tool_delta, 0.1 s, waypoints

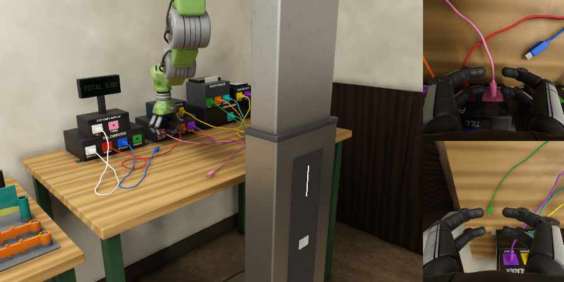R 298 333 1742, 0 100 0, -75 0 -66, 28, tips 19 -22 131, 18 22 131, -18 22 131, -18 -22 131. L -196 439 1445, 0 100 0, -75 0 -66, 24, tips 18 20 131, 18 -20 131, -18 -22 132, -18 21 131. Base. Camera 477, -1 31 95, 100 2 0

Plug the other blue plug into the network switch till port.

R501500500500500499501t500500500i500500499m500500500r500500500 L552532488499500526502i500500500m500500499r500500500 B500501500
